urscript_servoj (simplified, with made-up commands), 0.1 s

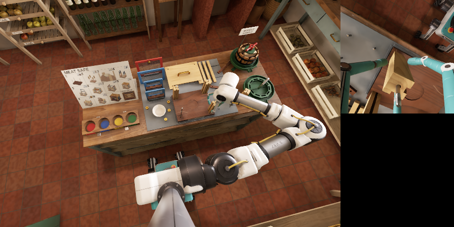R joints 95 85 -102 134 85 -84 -41, 397 -385 122, -1 1 -100, 1 100 1, 49, tips 0 -30 199, 28 16 199, -27 16 199. Torso joints 371. Base. Camera 53 -23 1070, 35 -7 -93, -21 -98 -1
servoj([1.6629, 1.4909, -1.7768, 2.3382, 1.4844, -1.4646, -0.7076])
rq_move(183)
set_thumb([0.000, -0.030, 0.199])
set_index([0.028, 0.016, 0.199])
set_middle([-0.027, 0.016, 0.199])
set_torso([0.371])
set_base([0.000, 0.000, 0.0000])

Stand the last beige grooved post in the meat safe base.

servoj([1.6655, 1.4908, -1.7741, 2.3383, 1.4881, -1.4683, -0.7076])
rq_move(180)
set_thumb([0.000, -0.032, 0.200])
